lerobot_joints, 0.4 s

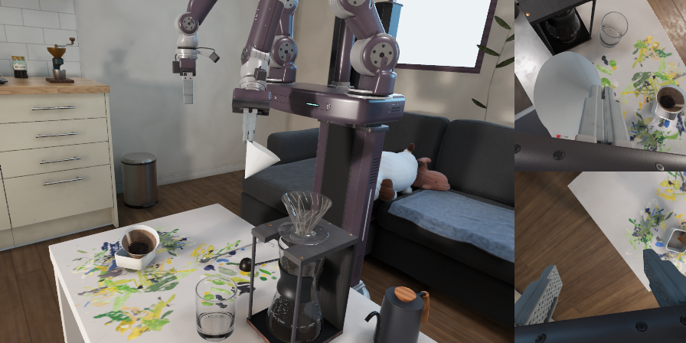R joints 16 2 37 105 0 36 10, 369 -278 969, 0 1 -100, 45 89 0, 94. L joints -36 31 11 123 -74 32 -23, 396 87 915, 35 38 -86, 77 -64 3, 2. Torso joints 708. Camera 916 753 1108, -61 -73 -31, -78 63 5
{"right_j1.pos": 16.1, "right_j2.pos": 2.2, "right_j3.pos": 37.0, "right_j4.pos": 104.6, "right_j5.pos": 0.4, "right_j6.pos": 36.4, "right_j7.pos": 10.2, "right_grip.pos": 100, "left_j1.pos": -35.9, "left_j2.pos": 31.5, "left_j3.pos": 10.9, "left_j4.pos": 123.3, "left_j5.pos": -73.7, "left_j6.pos": 32.4, "left_j7.pos": -23.4, "left_grip.pos": 2, "t1.pos": 708.1}

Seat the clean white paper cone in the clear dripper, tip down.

{"right_j1.pos": 16.1, "right_j2.pos": 2.2, "right_j3.pos": 37.0, "right_j4.pos": 104.7, "right_j5.pos": 0.3, "right_j6.pos": 36.4, "right_j7.pos": 10.3, "right_grip.pos": 100, "left_j1.pos": -26.0, "left_j2.pos": 23.0, "left_j3.pos": 2.5, "left_j4.pos": 129.9, "left_j5.pos": -66.2, "left_j6.pos": 35.7, "left_j7.pos": -60.9, "left_grip.pos": 0, "t1.pos": 708.1}
